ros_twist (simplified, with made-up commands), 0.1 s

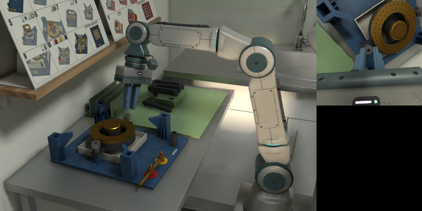R 510 94 111, 7 29 -95, 48 83 29, 16. Base. Camera 58 1060 623, 31 -84 -43, -94 -34 -1

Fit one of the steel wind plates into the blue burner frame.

twist: {linear: {x: -0.007, y: -0.057, z: -0.014}, angular: {x: 0.44, y: 0.28, z: -0.45}}
gripper: {position: 0.016}
cmd_vel: {linear: {x: 0.000, y: 0.000}, angular: {z: 0.00}}
